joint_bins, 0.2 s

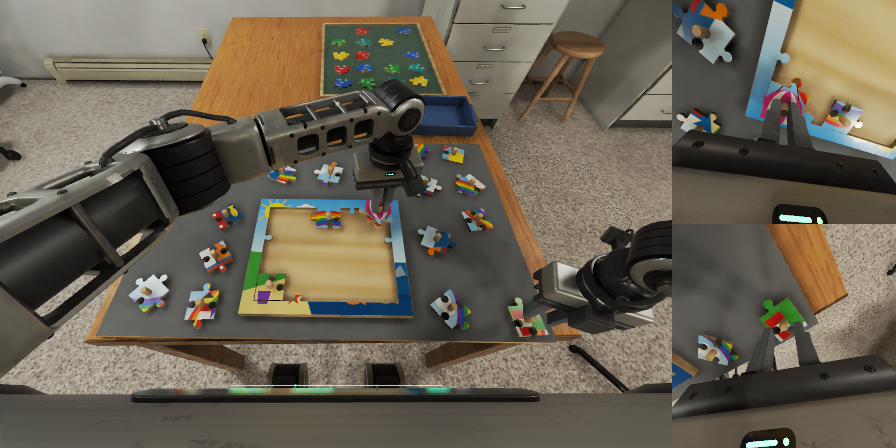R joints 39 93 -78 136 -119 62 -109, 227 -339 58, 0 0 -100, -35 -94 0, 26. L joints 67 -7 -82 60 70 -89 -108, 440 -90 71, -8 -1 -100, -10 99 -1, 10. Torso joints 375. Base. Head 0 57. Camera 110 0 514, 54 0 -84, 0 -100 0

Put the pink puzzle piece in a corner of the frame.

126 125 126 125 124 125 130 61 125 127 126 124 126 132 126 1 128 128 128 128 128 128
